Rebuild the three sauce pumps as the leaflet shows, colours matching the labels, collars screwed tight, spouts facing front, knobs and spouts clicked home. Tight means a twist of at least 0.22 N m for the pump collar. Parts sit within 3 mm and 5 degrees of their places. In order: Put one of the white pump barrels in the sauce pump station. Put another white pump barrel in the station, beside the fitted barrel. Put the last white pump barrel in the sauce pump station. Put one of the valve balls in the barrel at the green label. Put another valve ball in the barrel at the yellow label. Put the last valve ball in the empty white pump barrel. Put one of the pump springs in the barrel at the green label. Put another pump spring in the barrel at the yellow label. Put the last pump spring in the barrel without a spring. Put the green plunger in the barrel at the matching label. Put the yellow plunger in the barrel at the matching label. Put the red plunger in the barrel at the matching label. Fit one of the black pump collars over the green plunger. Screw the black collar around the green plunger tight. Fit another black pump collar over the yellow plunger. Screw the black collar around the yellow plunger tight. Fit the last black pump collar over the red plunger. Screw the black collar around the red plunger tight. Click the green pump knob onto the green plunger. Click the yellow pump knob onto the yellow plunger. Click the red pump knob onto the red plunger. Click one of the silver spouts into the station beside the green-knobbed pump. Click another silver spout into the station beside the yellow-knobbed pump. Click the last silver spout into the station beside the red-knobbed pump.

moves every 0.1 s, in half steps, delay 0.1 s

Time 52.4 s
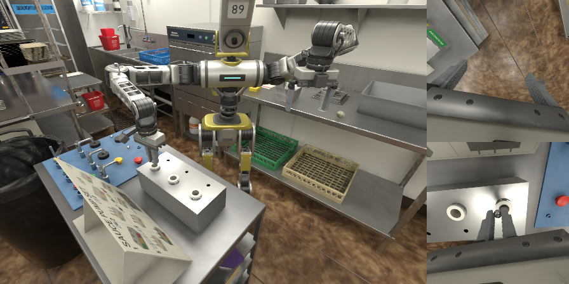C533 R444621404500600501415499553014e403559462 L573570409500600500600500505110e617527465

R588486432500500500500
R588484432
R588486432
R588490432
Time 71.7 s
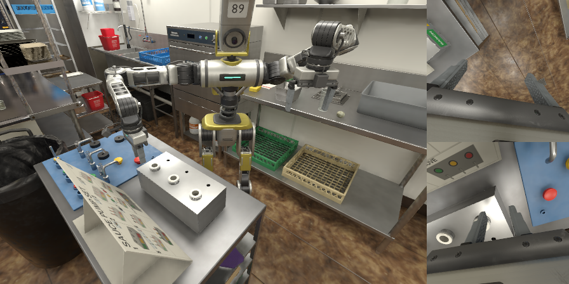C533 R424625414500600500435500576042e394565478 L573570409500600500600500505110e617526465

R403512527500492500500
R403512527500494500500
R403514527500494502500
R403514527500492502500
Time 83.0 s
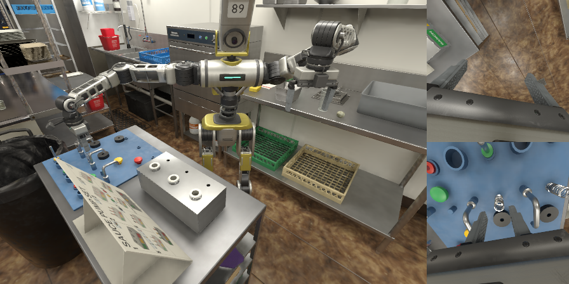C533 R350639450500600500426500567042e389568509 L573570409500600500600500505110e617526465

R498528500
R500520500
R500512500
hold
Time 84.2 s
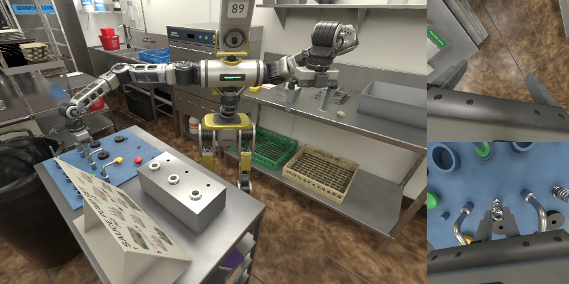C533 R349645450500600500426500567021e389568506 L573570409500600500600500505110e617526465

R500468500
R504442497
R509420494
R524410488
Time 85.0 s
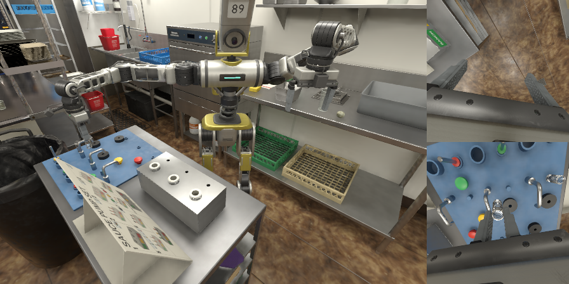C533 R361620444498600499426499567021e389567512 L573570409500600500600500505110e617527465

R595486449e499500480
R597494449498500500500e499500472
R597494451498500500500
R597496451498500502500
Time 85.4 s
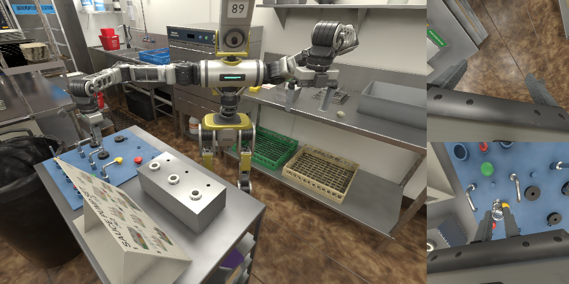C533 R381617434497600498426499567021e389567508 L573570409500600500600500505110e617526465

R597496451498500502500
R597494451496500503500
R595494451
R595494451498500500500
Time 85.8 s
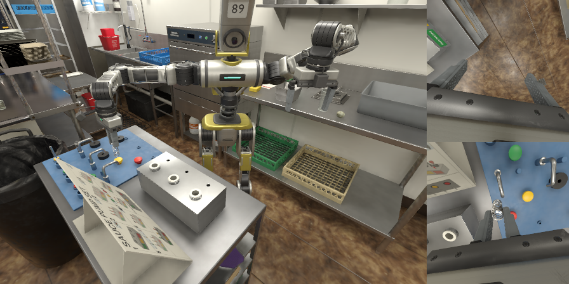C533 R402615424494600496426498567021e389567497 L573570409500600500600500505110e617526465

R595494451498500502500
R597496451496500503500e520492424 Le500500498
R597496451
R595494451498500502500
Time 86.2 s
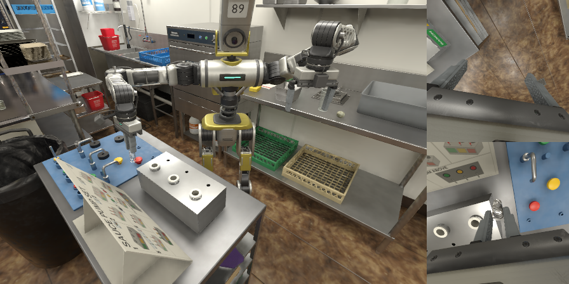C533 R422614413492600494426498567021e392567482 L573570409500600500600500505110e617526465

R596494453498500502500
R595494451
R595494451496500503500
R594496454
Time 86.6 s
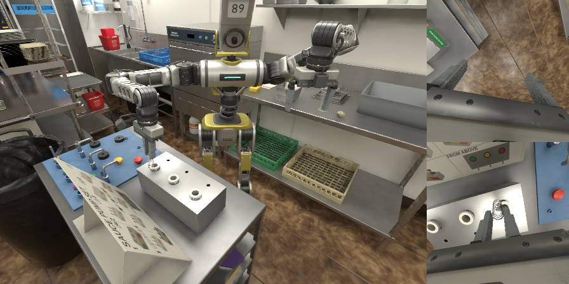C533 R443613403491599494426497567021e401566464 L573570409500600500600500505110e617526465

R590498456496500503500
R575506463
R552514473e539496465
R528514485
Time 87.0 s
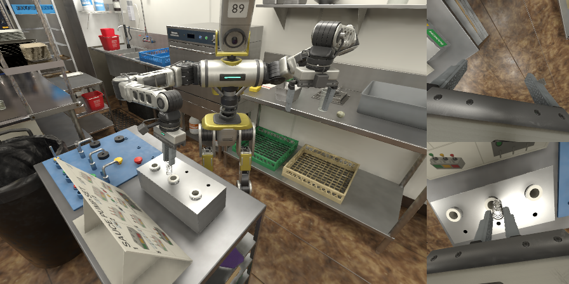C533 R460614394489599492426497567021e413565449 L573570409500600500600500505110e617526465

R511506494
hold
hold
R498506500
R498510500500500502500
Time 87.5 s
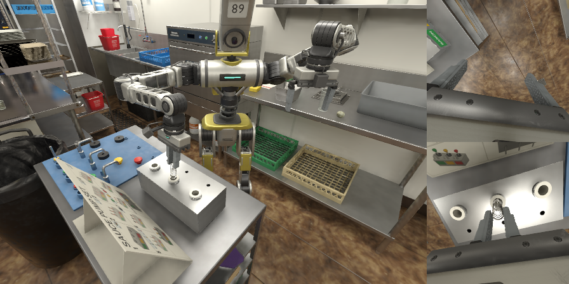C533 R463615393489599492426498567021e416565447 L573570409500600500600500505110e617527465

R500510502502500500500
R502506502506500497500
R497506496512500490500
R492508491517498483500
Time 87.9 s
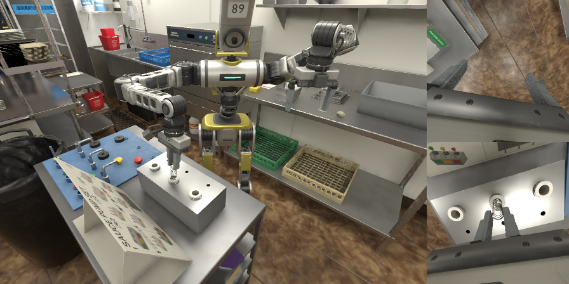C533 R463617393490599493426497567021e416566447 L573570409500600500600500505110e617527465

R493506493512500488500
R497502496505500495500
hold
hold
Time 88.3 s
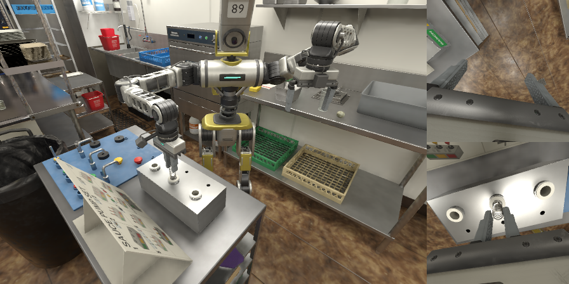C533 R462618392498600502426497567021e417567446 L573570409500600500600500505110e617527465

R500522500
R500544500
R500552500
R500542500
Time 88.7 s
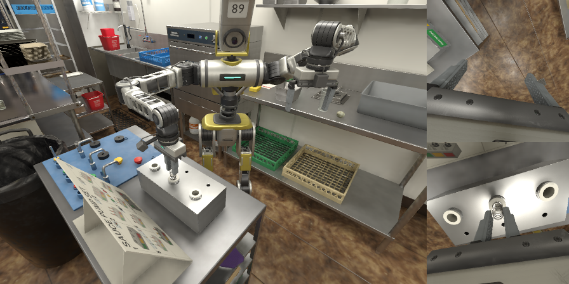C533 R462622392498600503426497567021e417569446 L573570409500600500600500505110e617527465

R500526500
hold
hold
hold
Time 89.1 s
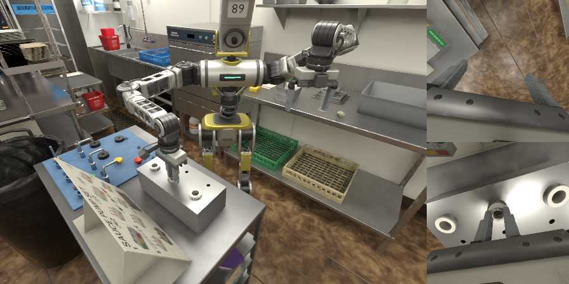C533 R462628392498600502426497567021e417571446 L573570409500600500600500505110e617527465

R500498500500500500521
hold
hold
hold
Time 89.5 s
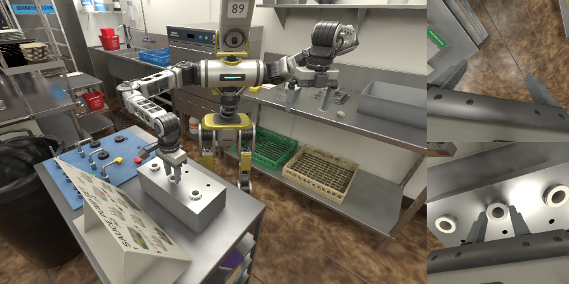C533 R462628392498600502426497567042e417571446 L573570409500600500600500505110e617527465

R493490505
R480474512498500502500
R457468523
R432478540496500503500
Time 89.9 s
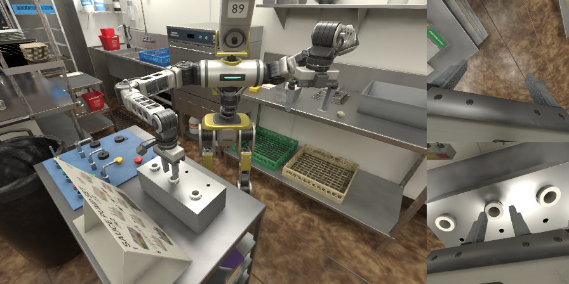C533 R459625394497600502426497567042e415570448 L573570409500600500600500505110e617527465

R413492551496500503500
R406502555496500503500
R406506555496500503500
R406506556496500503500
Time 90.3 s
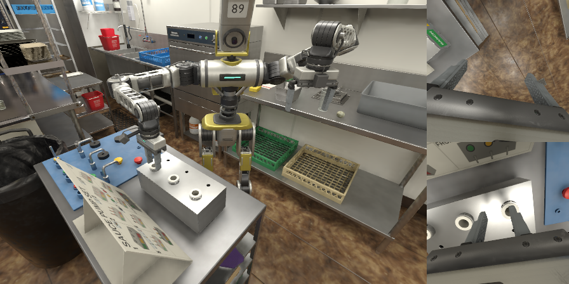C533 R440623404495600498426498567042e402569461 L573570409500600500600500505110e617527465

R406506556497500505500
R406506555497500505500
R406506555496500503500
R406506555496500503500
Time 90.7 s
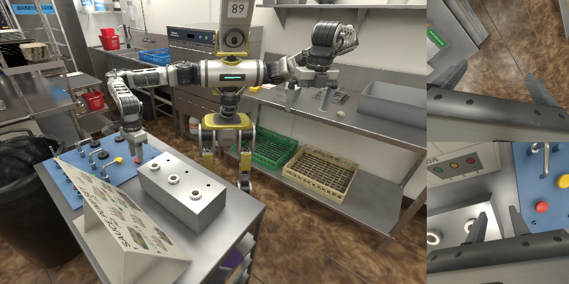C533 R420625416493600495426498567042e393569481 L573570409500600500600500505110e617527465

R406506555496500503500
R406506556497500505500
R406504556497500505500
R406504555496500503500e499494577
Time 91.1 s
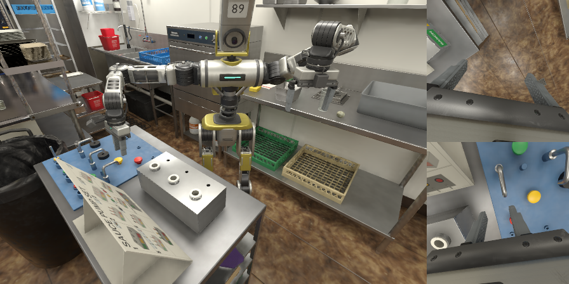C533 R400626428491599492426498567042e389567500 L573570409500600500600500505110e617527465

R406506555496500503500e502498573
R406506555496500503500e507498564
R406506555495500505500e508500559
R406506555
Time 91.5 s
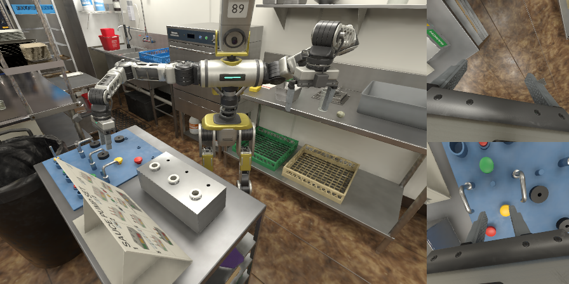C533 R380627440489599489426499567042e389566516 L573570409500600500600500505110e617526465

R406504555496500503500
R406506556496500503500
R406506556495500505500
R406506555495500505500e506504521
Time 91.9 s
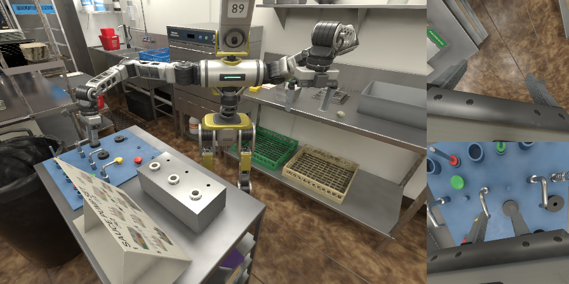C533 R359628451487598486425499567042e391566525 L573570409500600500600500505110e617526465

R406504555497500505500e504508513
R406504555497500505500e501508506
R408510554496500503500e500506498
R410520554494500503500e494510487
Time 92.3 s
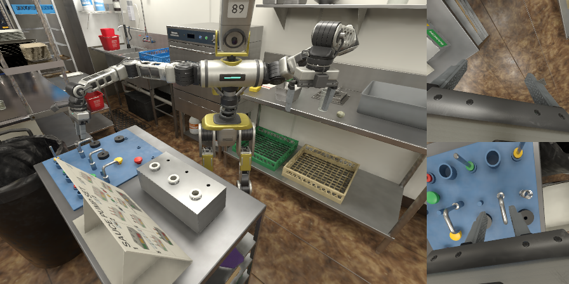C533 R339629463484597483426499567042e392567529 L573570409500600500600500505110e617527465

R424536543e495516481 Le500504500
R452554528
R477556510498500502500
R492544503
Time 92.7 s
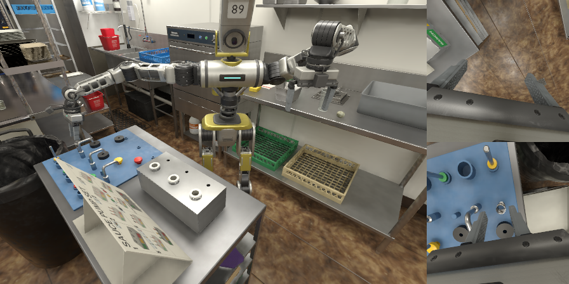C533 R326638471484597481426500567042e391570525 L573570409500600500600500505110e617527465

R498530500
R500524500
R500516500
hold
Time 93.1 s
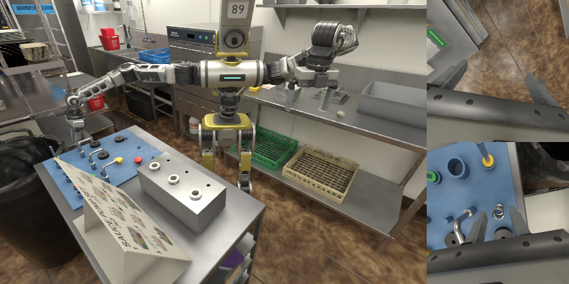C533 R325645471483597481426500567042e391571523 L573570409500600500600500505110e617527465

hold
R502500500
hold
hold
R500500500500500500460
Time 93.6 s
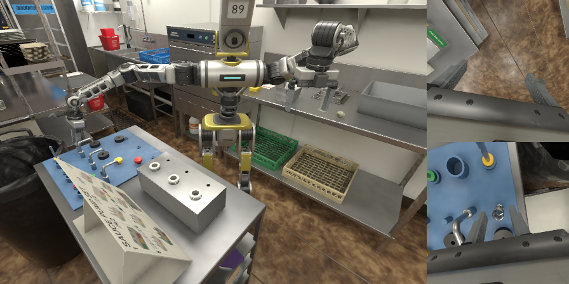C533 R325645471483597481426500567042e391571523 L573570409500600500600500505110e617527465

R500500500500500500460
R500500500500500500466
hold
R500488500
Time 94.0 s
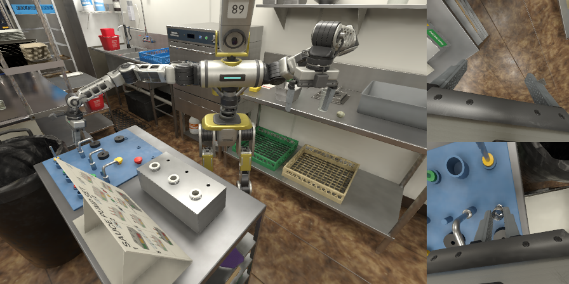C533 R325645471483597481426500567021e391571523 L573570409500600500600500505110e617527465

R500466500
R504440499
R511418496e506486523
R526408485e507486527
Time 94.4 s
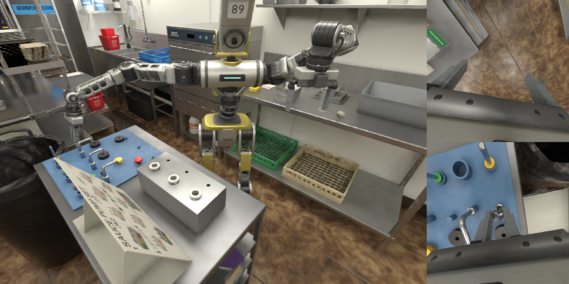C533 R325638471483597481426500567021e391569525 L573570409500600500600500505110e617527465

R546412474500500502500e507486529
R567432464498500502500
R584454455
R593476450498500500500
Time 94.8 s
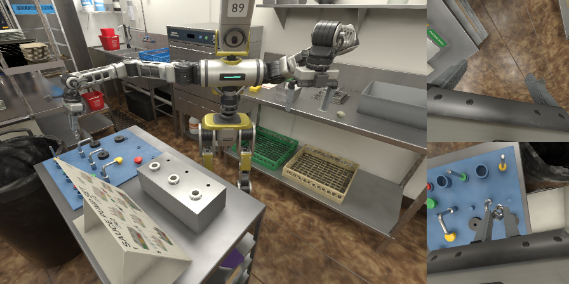C533 R335620466481596480426499567021e393566531 L573570409500600500600500505110e617526465

R598488447498500500500
R598494447496500501500e503498506
R599496449496500501500e497504494
R599496449498500500500e493504485
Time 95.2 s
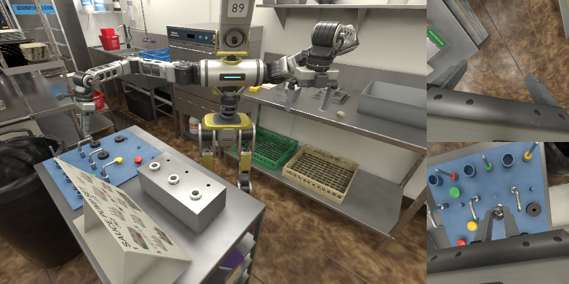C533 R355616456480596478426499567021e394564534 L573570409500600500600500505110e617527465

R598496447498500500500e492494475
R598498447498500502500e488500467 Le498504502
R600496446496500503500e486506456
R598492447
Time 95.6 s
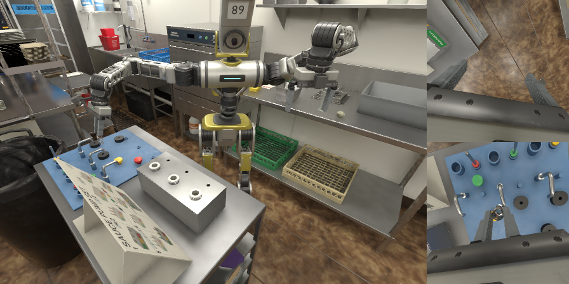C533 R376616445478595477426499567021e393565529 L573570409500600500600500505110e617527465

R597498449498500500500
R598494447498500500500
R598496447498498502500
R599496449496498503500
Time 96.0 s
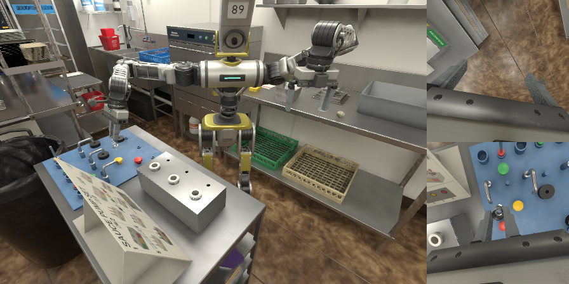C533 R397614433477594475426499567021e389565516 L573570409500600500600500505110e617527465

R597494449
R597494449498500500500
R598494447498500500500e515508386
R597498449496500503500e524504388
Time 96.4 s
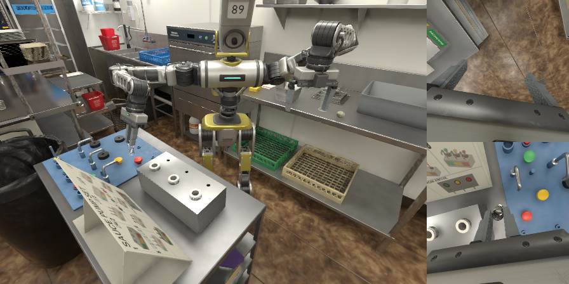C533 R418613422475593473426499567021e389568495 L573570409500600500600500505110e617527465

R591500452e533506395
R575504461e532506415
R554512471498500500500
R532514482
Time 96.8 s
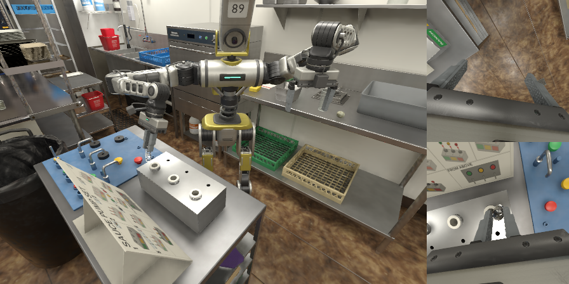C533 R437613412474592472426499567021e396569473 L573570409500600500600500505110e617526465

hold
R502502500
hold
hold
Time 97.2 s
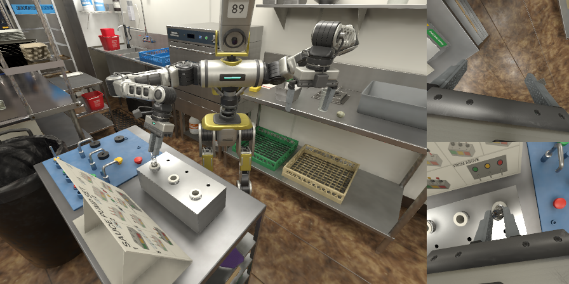C533 R441615410474592471426500567021e398570469 L573570409500600500600500505110e617526465

R500506500
R500510500500500498500
R500510502501500496500
R500506502503500495500
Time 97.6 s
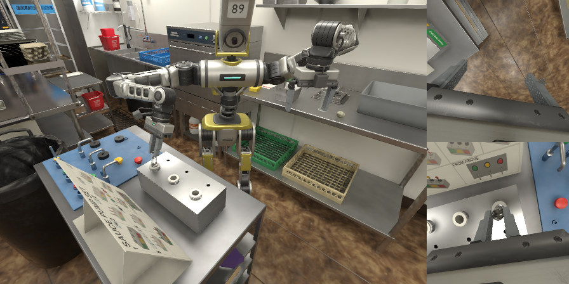C533 R441616410475592471426501567021e398570469 L573570409500600500600500505110e617526465

R497506496510500490500
R492506491517500483500
R492504491512500488500
R497502496
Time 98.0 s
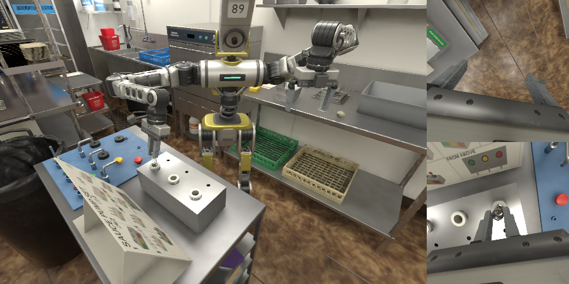C533 R440618409483596479426501567021e397570470 L573570409500600500600500505110e617526465

hold
R502500500500500500500
R500504500
R500520500
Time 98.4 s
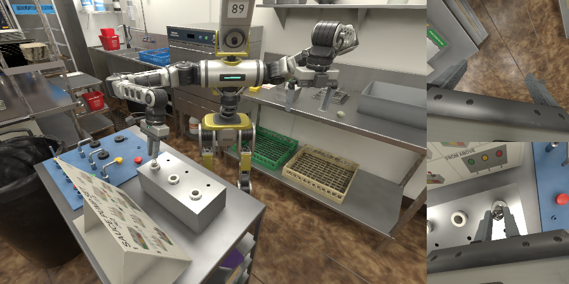C533 R440618409483596480426501567021e397570470 L573570409500600500600500505110e617526465

R500540500
R500546500
R500542500
R500524500
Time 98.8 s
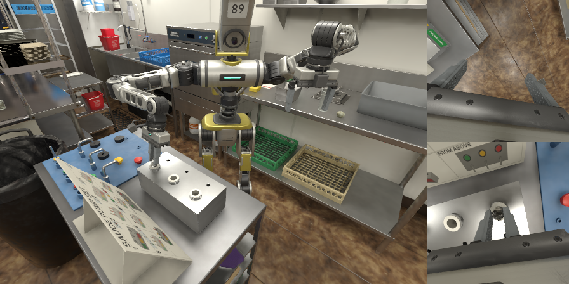C533 R440626409483597480426501567021e397572470 L573570409500600500600500505110e617526465

R500508500
hold
hold
R498500500502500500511
hold
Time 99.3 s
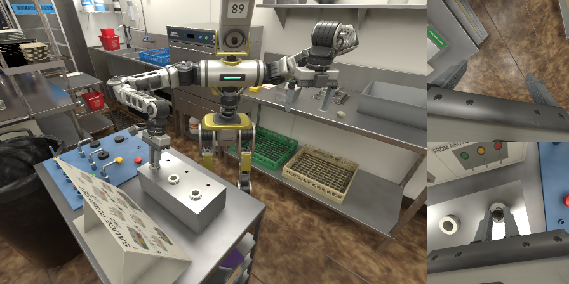C533 R440628409483597480426501567021e397573470 L573570409500600500600500505110e617526465

hold
hold
R494490503
R481474505498500500500
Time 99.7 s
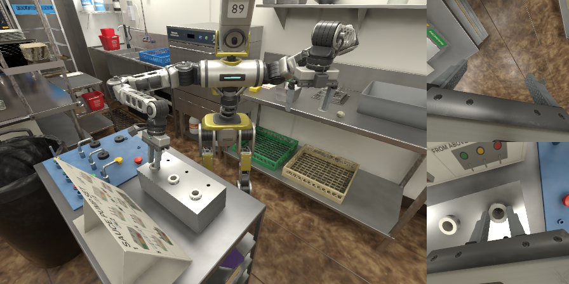C533 R440628409483597481426501567032e397573470 L573570409500600500600500505110e617526465

R455470510498502502500
R425480515498504502500
R405494516
R398502519500504502500
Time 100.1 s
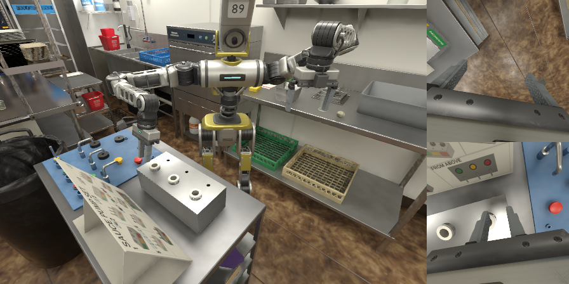C533 R428623412482596480427501568032e394571477 L573570409500600500600500505110e617526465

R398508519498506502500
R398508519498506502500
R396508520498506502500
R396508520498504502500
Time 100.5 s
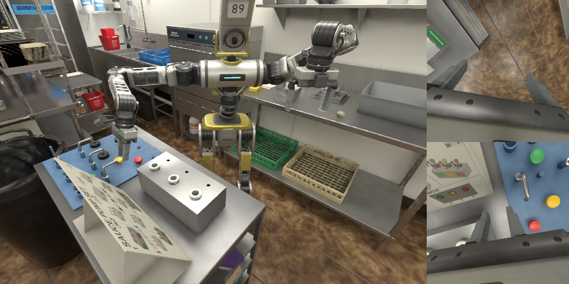C533 R406624416480596480429500571032e390569492 L573570409500600500600500505110e617526465

R396508520498504502500
R398508519498504502500
R398508519498506502500
R398508519
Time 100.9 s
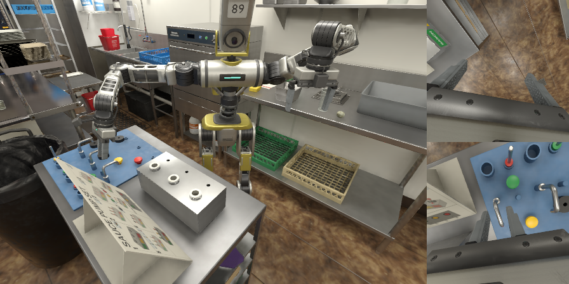C533 R384626420478595479432501573032e389567502 L573570409500600500600500505110e617526465

R398508519498504502500
R398506519499506504500
R398508521499506504500
R398508519498504502500
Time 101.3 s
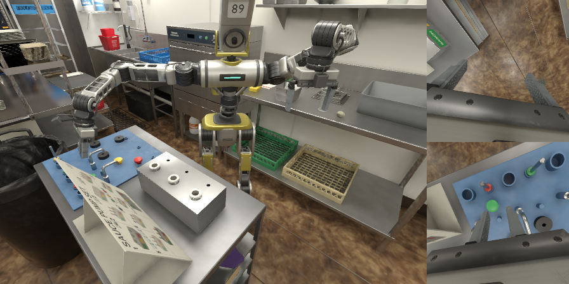C533 R362628424476595480435500576032e389565505 L573570409500600500600500505110e617526465

R398508519498504502500
R398510519498506502500
R408514518
R425522513500504502500
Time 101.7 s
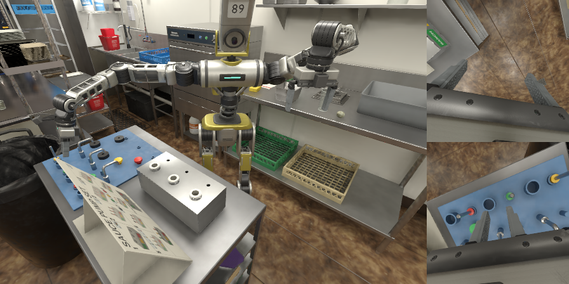C533 R340630428474594479437500578032e389566503 L573570409500600500600500505110e617526465

R451530508
R478534504
R496532501498500502500
R502530500
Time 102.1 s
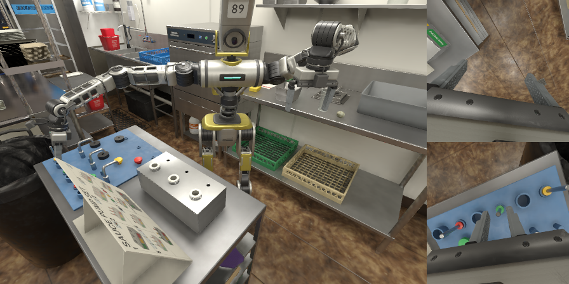C533 R331636430473594480438499579032e389569497 L573570409500600500600500505110e617526465

R502526500
R500522500
R500516500
hold
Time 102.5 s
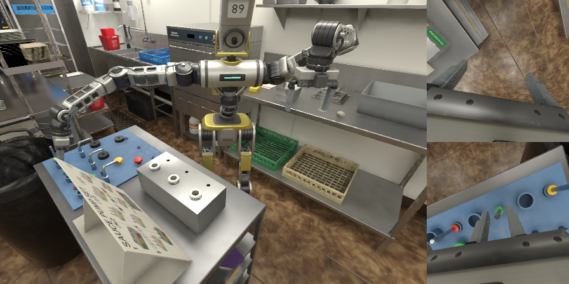C533 R331641430473594479438499579032e389570496 L573570409500600500600500505110e617526465

hold
hold
R500500500500500500468
hold
hold
